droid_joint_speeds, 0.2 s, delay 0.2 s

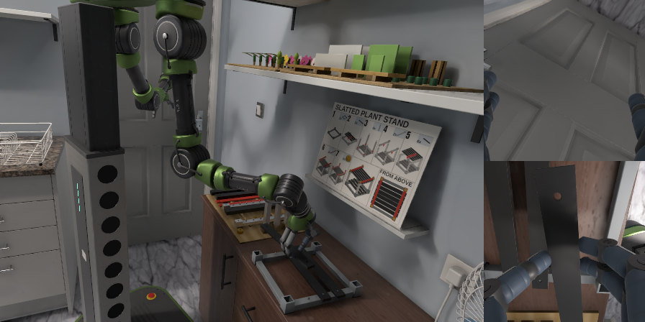R joints 71 2 93 36 -75 120, 282 -601 907, 1 4 -100, -97 23 0, 25, tips 0 -21 145, 12 21 146, -12 21 146. L joints 41 37 76 -30 -114 -46, 532 685 1111, 33 34 -88, -94 6 -33, 126, tips 0 75 145, 12 -74 147, -12 -74 147. Torso joints 771. Base. Camera -440 -1066 1471, 66 68 -32, 73 -67 8

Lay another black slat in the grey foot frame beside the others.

[0.10, 0.12, -0.34, 0.05, 0.20, -0.10, 0.92, 0.000, 0.000, 0.000, 0.000, 0.000, 0.000, 0.000, 0.000, 0.000, 0.00, 0.00, -0.01, 0.00, 0.00, 0.00, 0.00, 0.000, 0.000, 0.000, 0.000, 0.000, 0.000, 0.000, 0.000, 0.000, 0.000, 0.000, 0.000, 0.00]
